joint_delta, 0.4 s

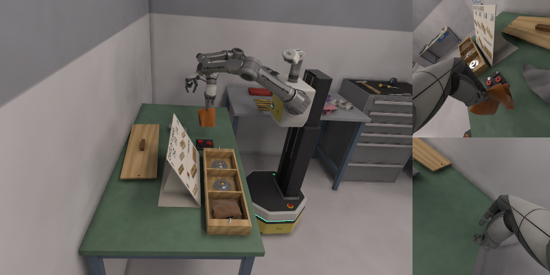R joints 90 76 -82 90 -98 58 -141, 695 -312 163, 0 0 -100, 100 0 0, 13, tips 15 30 134, 16 72 136, 7 47 80, -11 44 72. L joints 120 33 -110 77 -73 102 -40, 612 83 199, 1 0 -100, -7 -100 0, 0, tips 17 -39 135, 18 -54 135, 7 -49 68, -12 -47 60. Torso joints 609. Base. Camera 814 1566 866, -12 -85 -51, -99 10 7

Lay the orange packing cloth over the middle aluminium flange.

R500500500500500500500499t500499500i500500500m500500500r500500500 L511596492589477497493500t505466484i507533482m500501501r500500500 B500500500
